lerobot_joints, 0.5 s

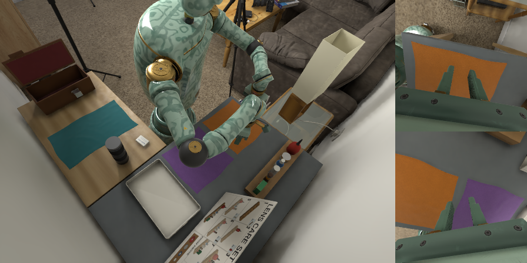R joints 95 50 -88 119 124 -117 -80, 432 -222 129, -3 -9 -100, 14 -99 8, 31. L joints 71 16 -71 102 111 -131 10, 445 29 70, 0 0 -100, 90 -43 0, 30. Torso joints 264. Base. Camera 394 -741 935, -15 51 -85, 93 37 6
{"right_j1.pos": 94.9, "right_j2.pos": 50.1, "right_j3.pos": -87.9, "right_j4.pos": 119.4, "right_j5.pos": 124.3, "right_j6.pos": -116.7, "right_j7.pos": -80.0, "right_grip.pos": 29, "left_j1.pos": 71.5, "left_j2.pos": 15.8, "left_j3.pos": -71.4, "left_j4.pos": 101.8, "left_j5.pos": 111.3, "left_j6.pos": -131.2, "left_j7.pos": 10.4, "left_grip.pos": 27, "t1.pos": 264.0, "forward.pos": 0.0, "left.pos": 0.0, "turn_left.pos": 0.0}

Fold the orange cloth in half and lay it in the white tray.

{"right_j1.pos": 86.0, "right_j2.pos": 46.7, "right_j3.pos": -82.3, "right_j4.pos": 132.0, "right_j5.pos": 120.2, "right_j6.pos": -117.5, "right_j7.pos": -110.2, "right_grip.pos": 29, "left_j1.pos": 71.5, "left_j2.pos": 15.9, "left_j3.pos": -71.3, "left_j4.pos": 101.8, "left_j5.pos": 111.3, "left_j6.pos": -131.2, "left_j7.pos": 10.4, "left_grip.pos": 27, "t1.pos": 264.0, "forward.pos": 0.1, "left.pos": 0.0, "turn_left.pos": 0.0}
